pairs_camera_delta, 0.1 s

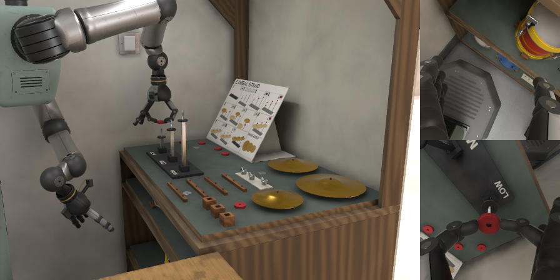R -190 -66 1556, 1 97 23, -99 -2 12, 26, tips 0 -24 129, 23 92 138, 0 20 130, -23 82 143. L -393 284 1385, 37 70 60, 81 7 -58, 126, tips 0 76 145, 23 -74 147, 0 -74 147, -23 -74 147. Base. Camera 1254, -1 -97 -24

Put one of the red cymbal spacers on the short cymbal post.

R: position x=-1 y=+13 z=+4 grip=-15 thumb thumb_x=+0 thumb_y=+3 thumb_z=-1 index index_x=+0 index_y=+0 index_z=+0 middle middle_x=+0 middle_y=-4 middle_z=-2 ring ring_x=+0 ring_y=+0 ring_z=+0 | L: position x=+0 y=+0 z=+0 | base forward=+0 left=+0 turn_left=+0.0
